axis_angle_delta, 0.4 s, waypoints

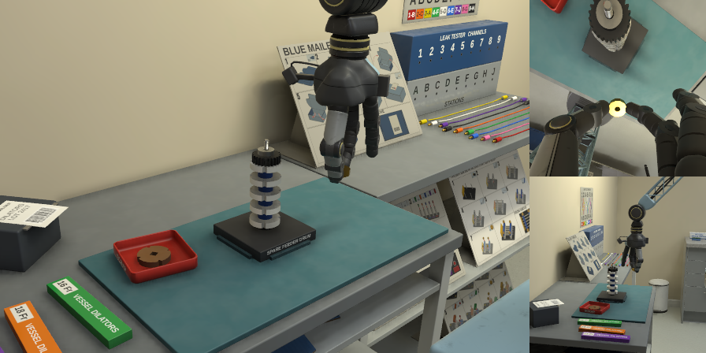R 533 -32 165, 0 0 -100, 46 -89 0, 25, tips 0 -26 175, 30 99 175, 0 22 177, -30 98 174. Camera -60 639 505, 70 -60 -38, -65 -76 2

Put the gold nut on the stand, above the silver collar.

position: 1.4 1.0 3.6; rotation: 0.00 0.00 1.00 39.6; gripper: 1.0; thumb: 0.0 1.7 -0.6; index: 0.0 -0.2 0.1; middle: 0.0 -2.6 -1.1; ring: 0.0 -0.4 0.2
